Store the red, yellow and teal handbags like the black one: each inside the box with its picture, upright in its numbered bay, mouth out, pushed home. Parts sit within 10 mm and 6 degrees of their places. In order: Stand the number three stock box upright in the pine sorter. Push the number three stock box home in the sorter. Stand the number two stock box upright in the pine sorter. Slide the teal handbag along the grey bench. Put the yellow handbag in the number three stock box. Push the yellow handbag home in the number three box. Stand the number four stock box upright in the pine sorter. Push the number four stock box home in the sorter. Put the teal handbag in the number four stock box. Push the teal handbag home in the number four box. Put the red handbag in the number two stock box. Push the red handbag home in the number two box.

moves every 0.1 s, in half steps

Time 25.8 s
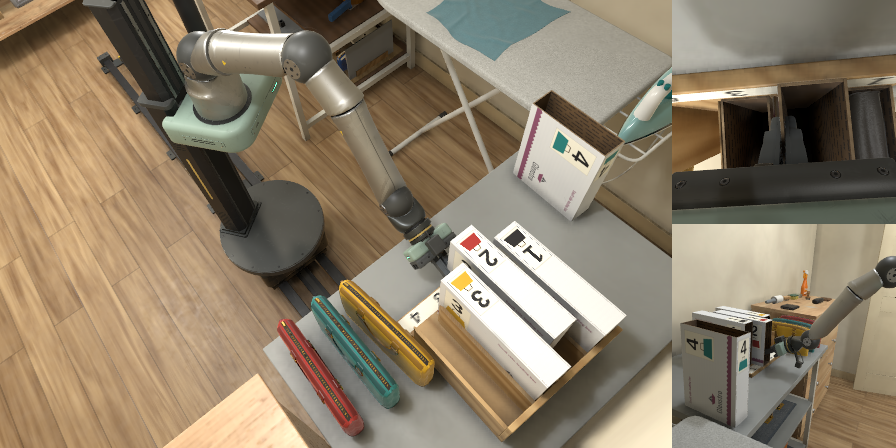C559 R531771363554545429579500561003e460676448

hold
R500500500502500501517
hold
hold
hold
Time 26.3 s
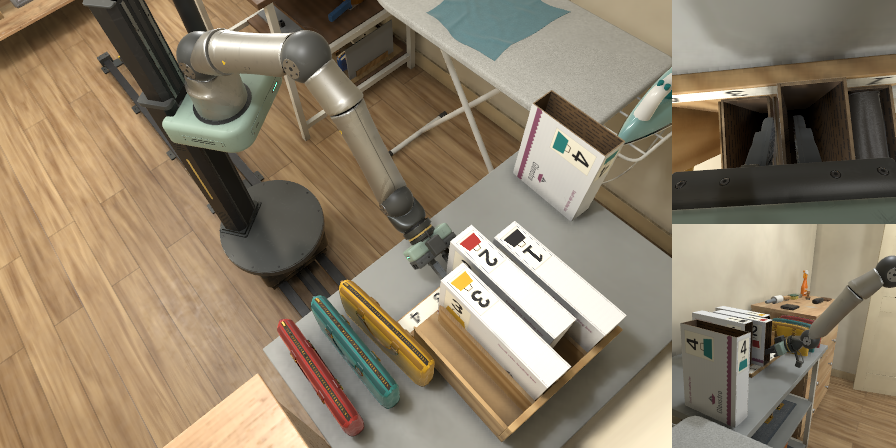C559 R531771363554546429579500561020e460676448

R499498502500500500510
R491492518503500503500
R481484538507500505515
R474476552509500505500
R476476557509500505500
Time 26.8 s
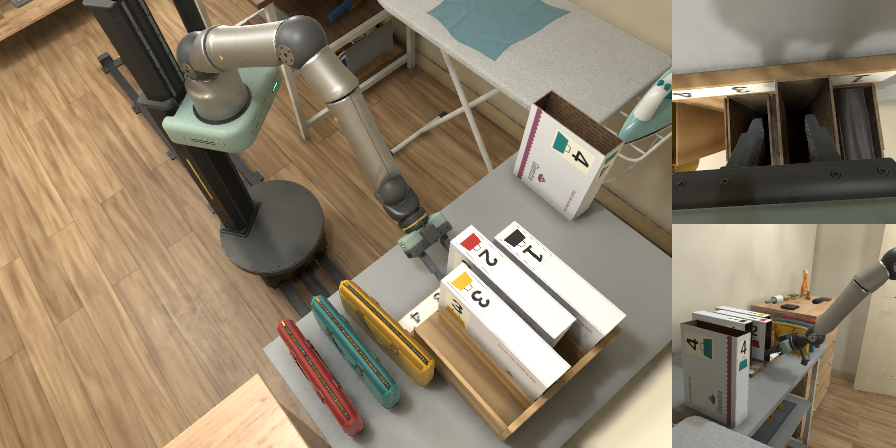C559 R528769369553549431579499561045e458668452

R494482549505500504500
R512492535503500503500
R514500518
R507500503500500500503
R511500483
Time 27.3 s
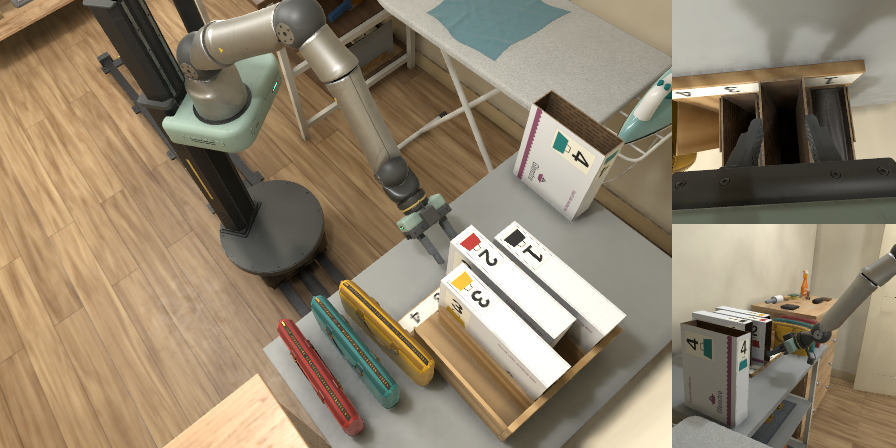C559 R528765378552553433579500561048e459663458

R522500470
R527502463
R527500463
R526500465
R525498469
